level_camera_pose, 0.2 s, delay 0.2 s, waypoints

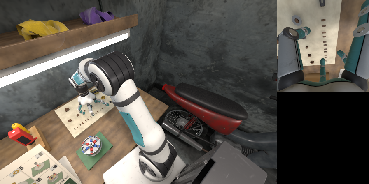R -335 647 474, 1 100 -1, -17 -1 -99, 103, tips 0 -65 147, 113 -37 129, 34 47 147, -34 46 147, -112 -37 129. Base. Camera 730, 0 71 70, 100 0 0
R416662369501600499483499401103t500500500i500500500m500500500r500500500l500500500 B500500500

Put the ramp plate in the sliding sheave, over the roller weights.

R410668394500600500436500423072t500513500m489485494r511485493l501500501
